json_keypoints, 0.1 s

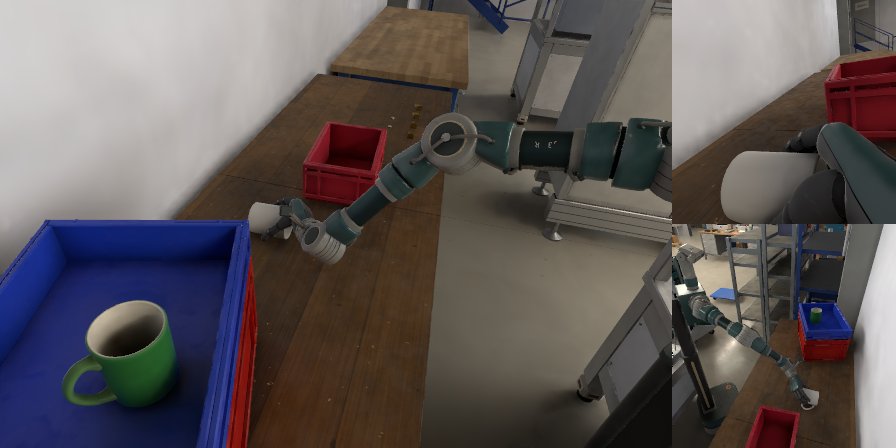R 452 -768 934, 44 -69 -58, -67 -68 30, 86, tips 15 -4 125, 21 95 126, 4 99 125, -13 99 122, -28 99 105. Camera 773 11 1558, -44 -67 -60, -86 51 6
{"arm": {"points": [399.1, -686.2, 1003.9, 487.1, -732.2, 918.1, 416.3, -804.7, 950.2], "thumb": [14.7, -4.4, 124.6], "index": [21.1, 95.0, 125.6], "middle": [3.9, 98.9, 125.5], "ring": [-12.7, 99.2, 121.9], "little": [-28.1, 99.2, 105.1]}}

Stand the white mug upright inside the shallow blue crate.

{"arm": {"points": [399.3, -686.0, 1003.7, 487.8, -731.5, 917.7, 416.2, -805.0, 950.2], "thumb": [14.7, -8.5, 124.6], "index": [21.1, 96.0, 125.6], "middle": [3.9, 93.9, 125.5], "ring": [-12.7, 95.2, 121.9], "little": [-28.0, 97.4, 105.9]}}
